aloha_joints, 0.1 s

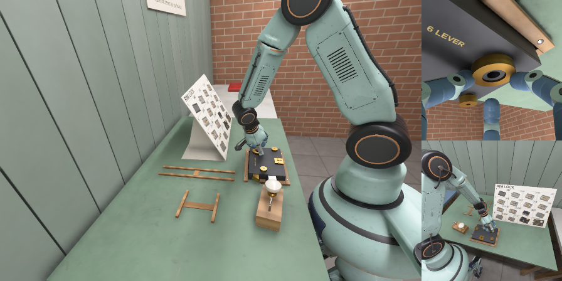R joints 24 21 130 -50 38 99, 241 -264 61, -29 -45 -85, 26 -89 38, 33, tips 0 -28 147, 23 17 146, -15 9 143. Torso joints 274. Base. Camera 290 495 524, 20 -85 -49, -98 -20 -6
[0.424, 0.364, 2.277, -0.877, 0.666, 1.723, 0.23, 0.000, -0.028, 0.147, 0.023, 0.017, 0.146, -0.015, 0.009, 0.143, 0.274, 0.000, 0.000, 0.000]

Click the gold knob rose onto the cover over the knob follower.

[0.425, 0.365, 2.277, -0.877, 0.664, 1.724, 0.13, 0.000, -0.021, 0.144, 0.014, 0.006, 0.142, -0.015, 0.009, 0.143, 0.274, 0.000, 0.000, 0.000]
